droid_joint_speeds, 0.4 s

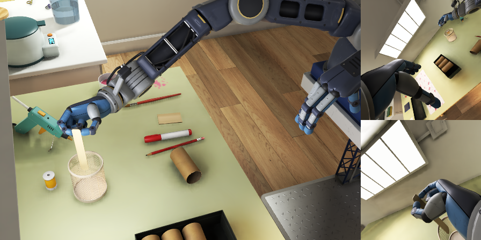R joints 13 71 25 55 -70 -33 121, 1000 -17 218, 34 93 -12, 94 -34 0, 7, tips 14 25 91, 15 51 92, 5 38 54, -8 35 49. L joints 19 -4 -3 112 21 39 -35, 610 248 390, 0 0 -100, -100 0 0, 81, tips 13 10 103, 18 -89 104, 3 -89 105, -11 -90 102. Torso joints 503. Camera 1015 660 828, -26 -71 -66, -95 33 2

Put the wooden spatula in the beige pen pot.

[-0.05, 0.32, 0.00, -0.21, 0.06, -0.10, -0.12, 1.00, 0.000, 0.000, 0.000, 0.000, 0.000, 0.000, 0.000, 0.000, 0.000, 0.000, 0.000, 0.000, 0.00, 0.00, 0.00, 0.00, 0.00, 0.00, 0.00, 0.00, 0.000, 0.000, 0.000, 0.000, 0.000, 0.000, 0.000, 0.000, 0.000, 0.000, 0.000, 0.000, 0.000]
